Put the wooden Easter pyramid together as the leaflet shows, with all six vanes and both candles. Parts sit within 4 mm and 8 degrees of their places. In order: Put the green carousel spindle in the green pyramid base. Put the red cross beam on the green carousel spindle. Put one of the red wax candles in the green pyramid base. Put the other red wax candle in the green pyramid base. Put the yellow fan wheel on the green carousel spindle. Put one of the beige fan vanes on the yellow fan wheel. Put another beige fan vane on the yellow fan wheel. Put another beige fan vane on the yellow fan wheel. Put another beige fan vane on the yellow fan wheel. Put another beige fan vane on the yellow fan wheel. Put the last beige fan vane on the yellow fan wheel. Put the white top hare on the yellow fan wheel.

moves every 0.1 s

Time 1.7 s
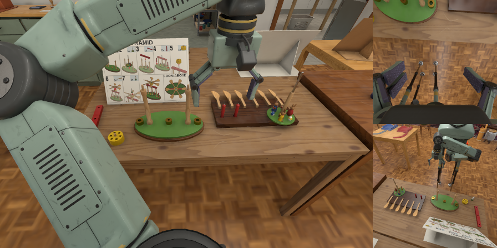C544 R517560332500600500599500511120e439533300

hold
R500497500
R500490500e500491500
R500482500e500482500
R500476500e500476500
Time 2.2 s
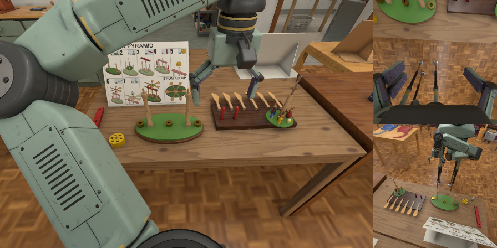C544 R517560332500600500599500511120e440534300

R500475500e501476500
R500476500e501477500
R500480500e500479500
R500489500e498485500
hold
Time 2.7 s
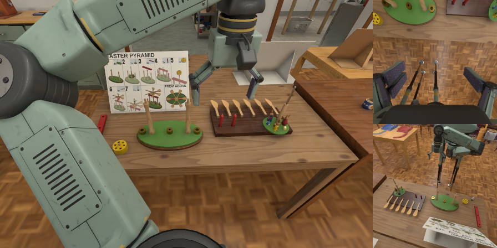C544 R517561332500600500599500511120e439533300

R500500500
hold
hold
hold
B503498499
B512490496
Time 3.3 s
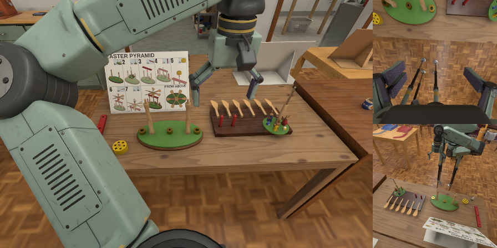C544 R517560332500600500599500511120e440533301

B524480492
B533472488
B539468486
B538469487
B532473489
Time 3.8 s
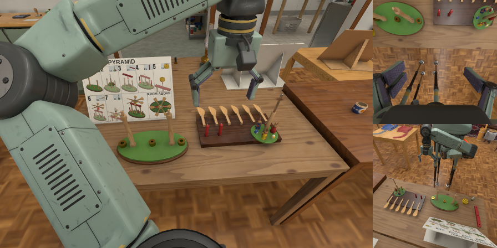C544 R517560332500600500599500511120e439533300

B521481492
B509492496
hold
hold
hold
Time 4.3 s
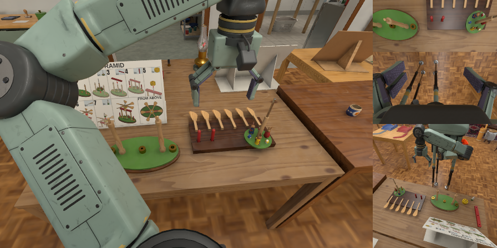C544 R517560332500600500599500511120e440533301

hold
hold
hold
R506502504500499500460
R513504509500497500460
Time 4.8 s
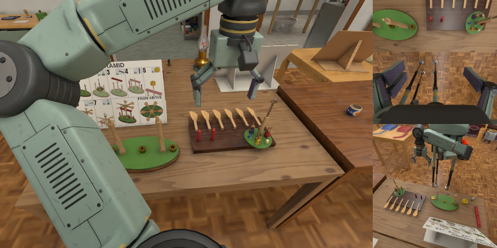C544 R519561333500600500599500512117e440533301

R525508518500494500460
R535511526500491500460e530501525
R545515533500488500460e540507534
R551517536501485500460e546505532
R552518537501484499460e549507529
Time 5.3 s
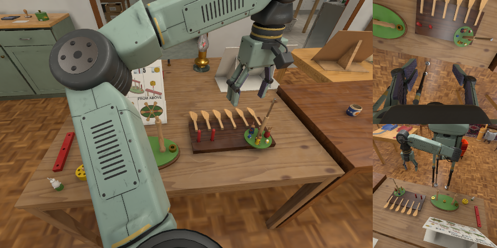C544 R540568349499600499594501533075e458533314

R552517537501484499466e552514529
R553519538501484499500e555516526
R552519537502486500500
R547516534502488500500
R542513530501491499500
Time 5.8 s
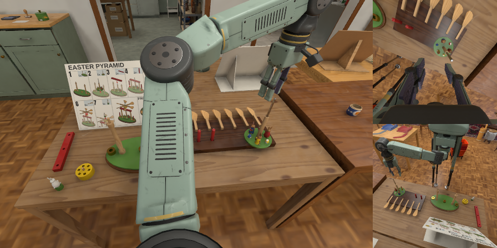C544 R566577368499600499583501556046e487539326

R530511522501494499500
R517507512502496499500
R507502506
R503501503
hold
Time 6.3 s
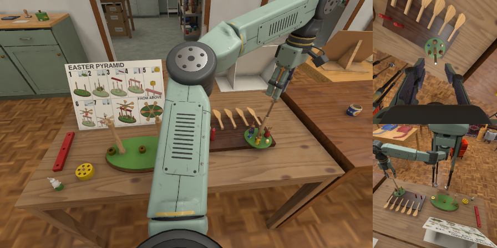C544 R573579373500600500580500559046e498542328

R501500500500500500500
R500499500
hold
hold
R500506500500500500490
R500514500
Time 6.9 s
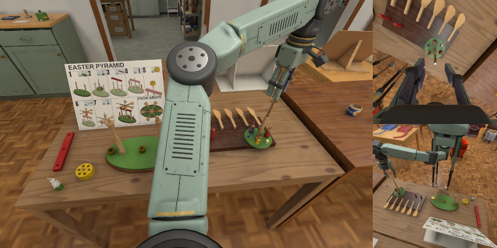C544 R573580373500600500580500559045e498542328

R500526501
R500536501
R500543501
R500545500
R500537500
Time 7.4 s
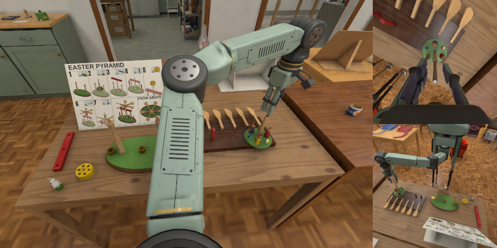C544 R573599373500600500580500559036e494551331

R500529500
R500520500
R500514499500500500464
hold
R500502500
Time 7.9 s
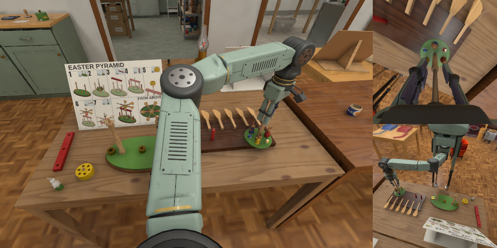C544 R573609373500600500580500559033e492555333

hold
hold
hold
hold
hold
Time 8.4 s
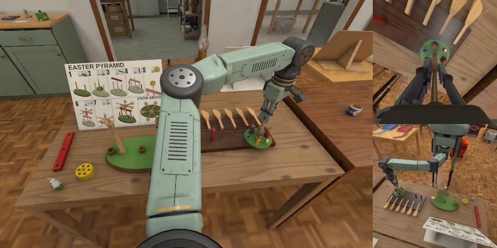C544 R573609373500600500580500559015e492555333

R500498500
R500493500
R500487500
R500482500
R498480500500498500500
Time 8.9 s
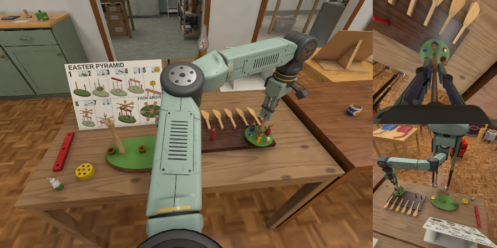C544 R573605373500600500580500559014e493553332

R489480502500493500500
R478479504500486500500
R465476505500477500500
R454472506500470500500
R444471507500464500500
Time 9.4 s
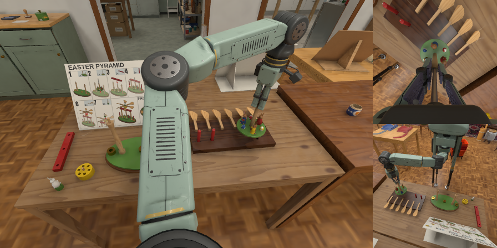C544 R559593375500600500558500582014e483546329

R440474508500462500500
R439479508499461500500
R438484507499461500500e459494484
R436491506500461500500e458499484
R435497506500461500500
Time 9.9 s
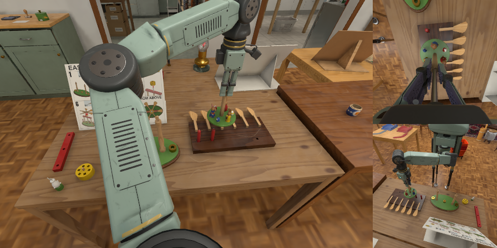C544 R526583379501600501489500599014e459541319

R436503505499462500500
R435506504499463501500
R436509504499464501500
R436510504500464501500e467511480
R436512503500464500500e468515481
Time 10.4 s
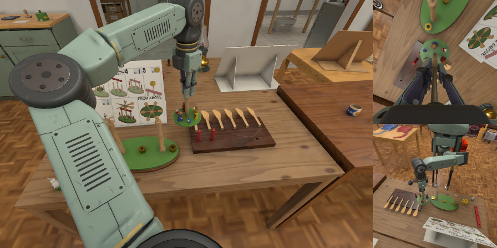C544 R492586381500600500429500570014e441541308

R435513503500464500500
R436512503500464500500
R438512503500466501500
R444511502500469501500
R450510502500473500500
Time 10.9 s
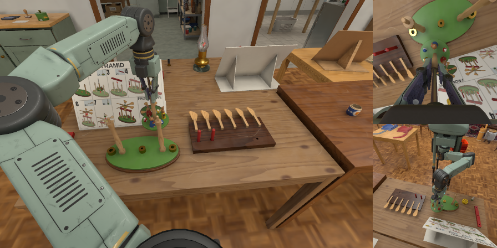C544 R459593381500600500401500513014e429545297

R466506501500481500500
R480503501500489501500
R492501501500495501500
R496500500
hold
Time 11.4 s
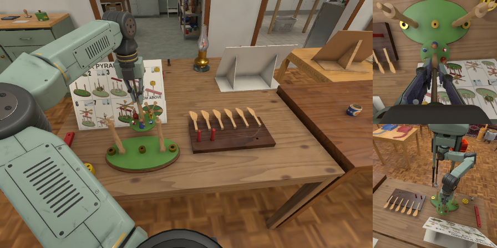C544 R448595382500600500400500493014e427545295

hold
hold
R501500494
R501500487
R502500476
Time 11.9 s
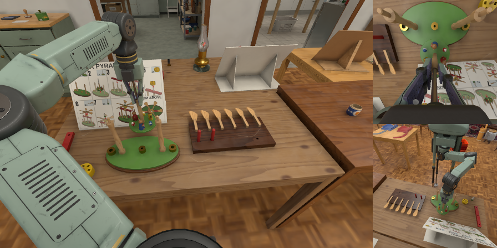C544 R448595379500600500400500493014e425545292

R503501467
R503501461e482500468
R503501459e479510469
R502502462e482511472
R502504469
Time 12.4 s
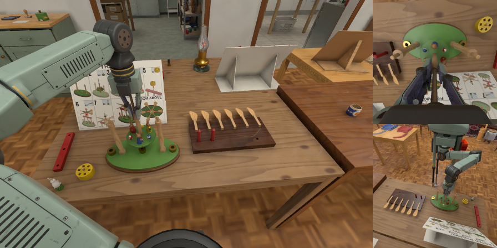C544 R450596360500600501400500493014e416547277

R502506480
R501507491
R500506497
R500503499
hold
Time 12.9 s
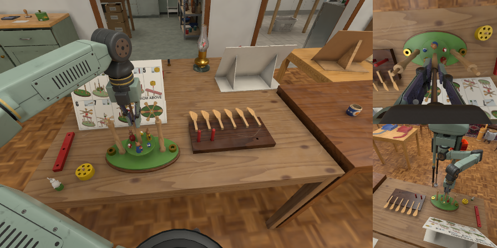C544 R450599354500600500400500493014e414548272

R500500500
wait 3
R500501500
R500502501
R500504501
R500505501
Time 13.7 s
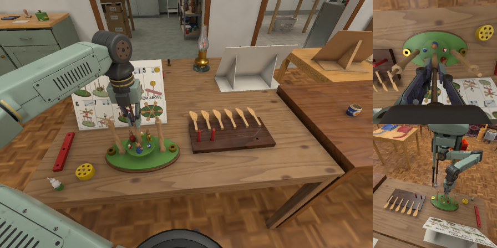C544 R450600355500600500400500493014e414548273

R500505500
R500505500
R500505500
R500505500
R500505500
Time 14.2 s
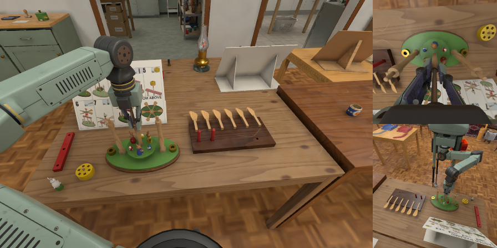C544 R450603355500600500400500493014e414550273

R500505500
hold
R500501500
hold
hold
R500500500500500500522
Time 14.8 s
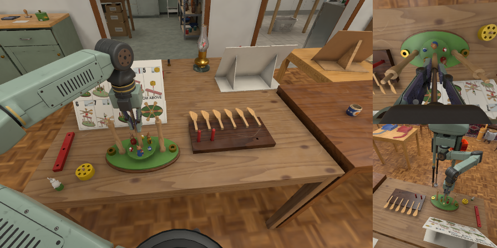C544 R450605355500600500400500493015e413550273

hold
hold
hold
hold
hold
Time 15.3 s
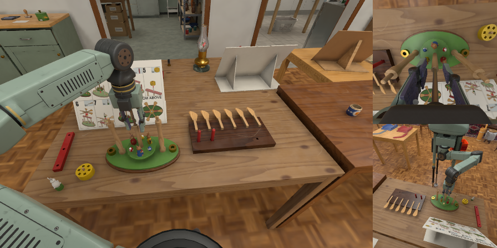C544 R450605355500600500400500493037e413550273

R500498503
R500495509
R499491515
R498488521
R498488522
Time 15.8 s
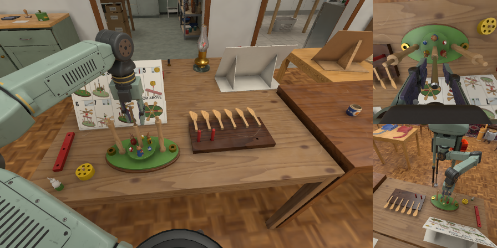C544 R449600362500600499400500493037e416549278

R497491517
R489496511501499500500
R477503507
R462509505500498500500
R449514505500498500500
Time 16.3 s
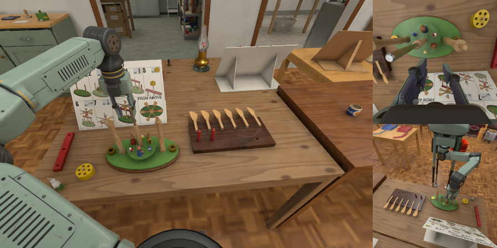C544 R437601367500600499400500491037e416550280

R442518503500498500500
R437520501501498501500
R436521499501497501518
R437522498500497501500
R438524495500496501500
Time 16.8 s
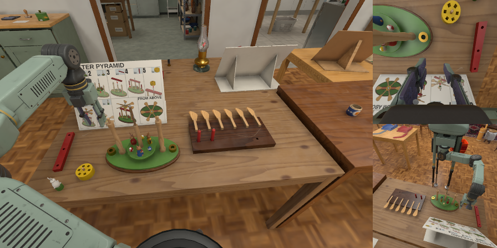C544 R404612367501600499401501487044e412558277

R441526491501496501500
R440528488501496501500
R441529487500496501500
R445528488500496501500
R450526490501497501500
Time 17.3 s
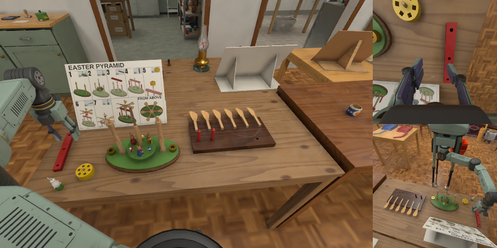C544 R374627360501600500402501479055e411567277

R462519493501498501500
R475512495
R487506499500499501500
R494503500
hold
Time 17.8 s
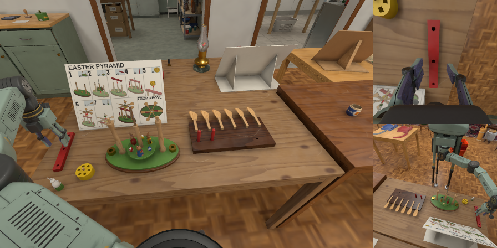C544 R364632358500600500403500477055e412572281

hold
hold
hold
R501506500500500500490
R503512500
R503519500
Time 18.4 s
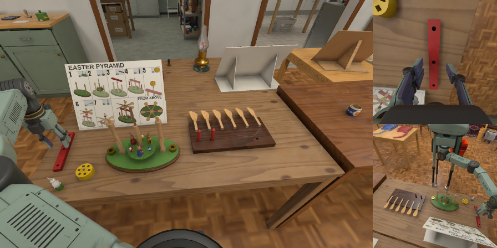C544 R365634358500600500403500477049e411573280

R502522501
R501520501
R501515500500501500460
R500507500500501500460
R500502500500500500460
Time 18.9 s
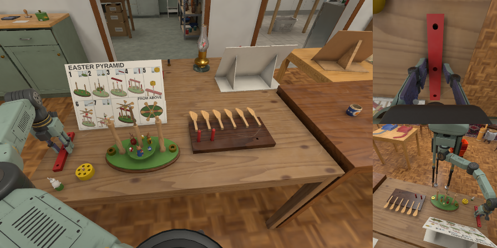C544 R365643358500600500402500478034e411577280

hold
hold
hold
R500499500
R500493500
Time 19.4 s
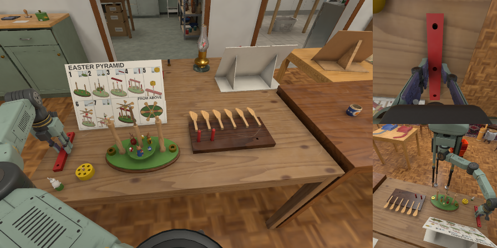C544 R366643358500600500402500478028e411577280

R502485500500501500500
R510473501500506500500
R520463502500512500500
R532456504500520500500
R541455505500525500500
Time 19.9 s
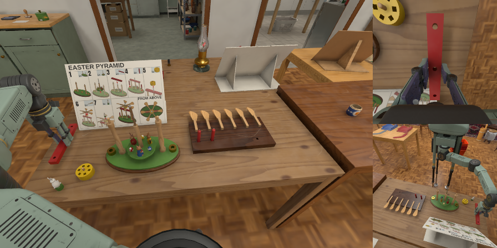C544 R373628359499600500400499494028e410569276

R548456506500529499500
R551458507499530499500
R553459507499530499500
R554461507499531499500
R553463506500531499500
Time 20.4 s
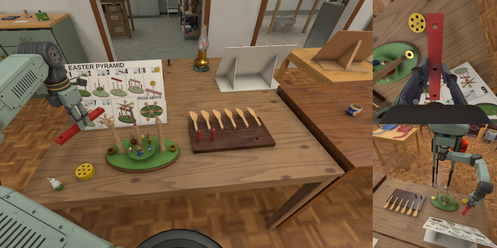C544 R400606363499600500411499546028e411557274

R555464507500532499500
R556465506500532499500
R555467505499532500500
R556467505500532500500
R557468504500533499500
